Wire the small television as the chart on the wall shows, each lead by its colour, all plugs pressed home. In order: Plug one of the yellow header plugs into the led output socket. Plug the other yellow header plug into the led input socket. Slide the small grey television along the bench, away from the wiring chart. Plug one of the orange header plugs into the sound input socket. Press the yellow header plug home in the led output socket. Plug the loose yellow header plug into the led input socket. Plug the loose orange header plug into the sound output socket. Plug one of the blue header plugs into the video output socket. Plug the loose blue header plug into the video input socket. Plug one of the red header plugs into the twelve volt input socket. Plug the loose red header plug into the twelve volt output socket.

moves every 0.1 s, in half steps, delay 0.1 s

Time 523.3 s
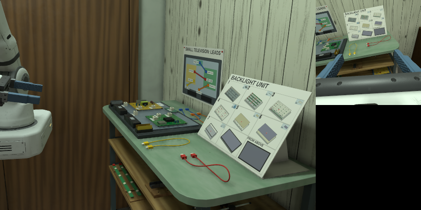C514 R419541447593520531530507405110e365450477

hold
B500500495
B500500482
B500500462
R499500498 B500500441
B500500424
R499500498 B500501412
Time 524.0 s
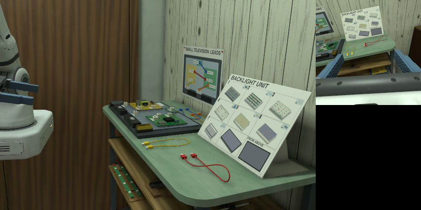C514 R414541442595520524523507403110e362450476

B501501406
B501502407
B500503416
B500504433
B501504455
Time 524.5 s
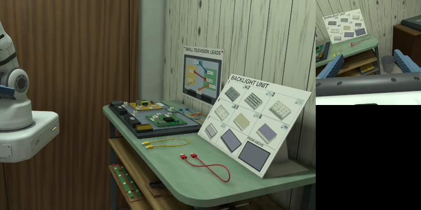C514 R400541431598520506504507400110e356450474

B506505481
R504500502 B514506508
B524506532
R508500502 B533506550
B538505561
